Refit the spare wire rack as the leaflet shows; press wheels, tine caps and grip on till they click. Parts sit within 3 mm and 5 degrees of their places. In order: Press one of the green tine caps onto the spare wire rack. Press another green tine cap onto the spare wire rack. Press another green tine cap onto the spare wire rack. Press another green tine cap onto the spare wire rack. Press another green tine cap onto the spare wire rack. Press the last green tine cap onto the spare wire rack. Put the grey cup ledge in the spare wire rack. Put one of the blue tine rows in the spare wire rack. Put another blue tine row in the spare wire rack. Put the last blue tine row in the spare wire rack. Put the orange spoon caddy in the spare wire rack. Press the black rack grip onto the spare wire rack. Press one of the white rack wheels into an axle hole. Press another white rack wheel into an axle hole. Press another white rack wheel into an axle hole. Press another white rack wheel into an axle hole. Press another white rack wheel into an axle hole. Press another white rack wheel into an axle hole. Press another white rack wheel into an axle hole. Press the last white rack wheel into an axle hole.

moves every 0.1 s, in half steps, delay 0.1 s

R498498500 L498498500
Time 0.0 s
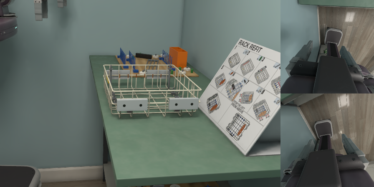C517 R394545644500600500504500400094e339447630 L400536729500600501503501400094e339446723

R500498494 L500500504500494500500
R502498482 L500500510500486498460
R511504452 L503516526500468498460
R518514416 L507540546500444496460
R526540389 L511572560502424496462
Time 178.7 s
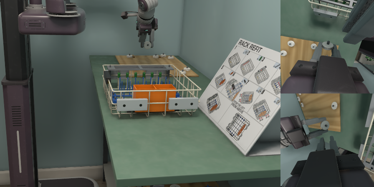C517 R505564648492576565515565425020e472461606 L515575663504596473402499482035e470465685

R544504365475504490500 L562600436536498502500
R544504364473504489500 L540592458524498500500
R542502365473502491500 L517562483511500498500
R542502365473502491500 L503532496
R542502365475502492500 L497510504500500498500
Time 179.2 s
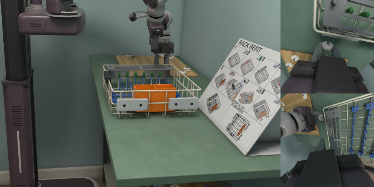C517 R517565612501588548518547414020e474459592 L530598648500600500402500481035e481493666

R544502364475502492500
R544502362475504490500 L498500502
R544500362473504489500
R544500364473502489500
R544500364473502489500
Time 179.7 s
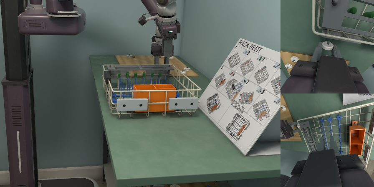C517 R529565577509595530519528406020e477462579 L530599648501600500402501482035e481494666

R542512363475504492500
R544528364475504492500
R540560373477504490500
R535586390479502490500
R523594427485502493500
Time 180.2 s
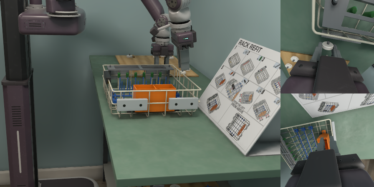C517 R541572542517598511519508402020e483475566 L530599648501600500402501482035e481494666

R510584463489502494500
R502554488
R498524500
R498506502
hold
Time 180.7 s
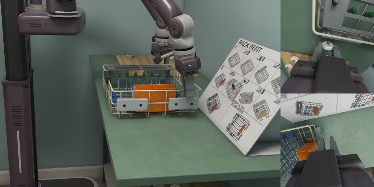C517 R545590531520598504518500402020e487491560 L530599648501600500402501482035e481494666

R498498500500500500500
hold
hold
hold
hold
hold
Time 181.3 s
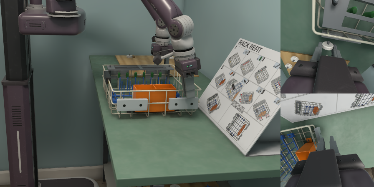C517 R545590531520598504518500402020e487491560 L530599648501600500402501482035e481494666

R497498504 L497498504
R497498506
L497496504
hold
hold
hold
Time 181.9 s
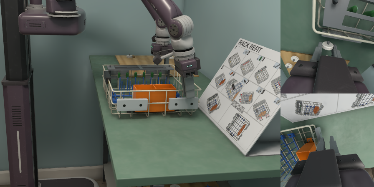C517 R545590532520598504518500402020e487491560 L530599648501600500402501482035e481493666

hold
R498496502
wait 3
R494498511 L497502491498500500500
R493498519 L498504479
R492498521 L498502479498500500500
R492498521500498502500 L499498484
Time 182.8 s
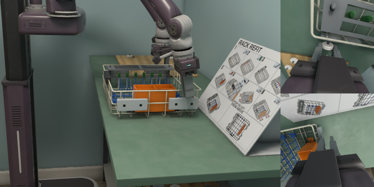C517 R544590534521598504518500402020e487490561 L530600645501600500402501481035e481495665

R493496515 L501498484
R496496510 L501498484
R496498510 L501498482
R496498513 L501498484
L501498484
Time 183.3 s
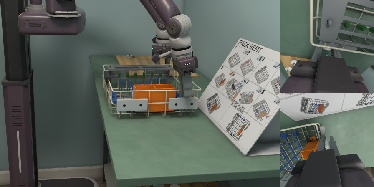C517 R543590536520598503519499402018e487488563 L530600642500600500402501481035e481497663

L501498484496500499500
hold
hold
R496498510 L499498492
R497498504 L498498500
R498498500 L497498506
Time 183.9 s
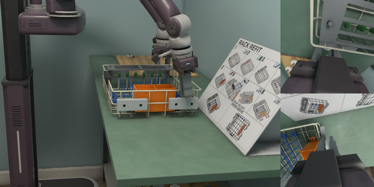C517 R544590536520598502519498402018e487488563 L530600642500600500402500481035e481497662

R498498498 L496498510
R498498498 L496498511
hold
hold
R497494504
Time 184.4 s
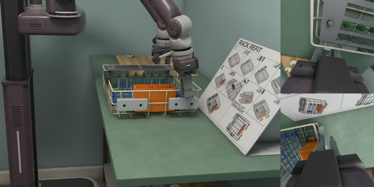C517 R544591535520598504519500402020e487489562 L530600642500600499402500481035e481496663

hold
hold
hold
hold
L496498510500500500510
L496498510500500500509
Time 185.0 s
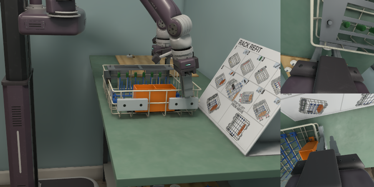C517 R544590535520598504519500402020e487489562 L530600642500600499402500481037e481496663

hold
hold
hold
hold
hold
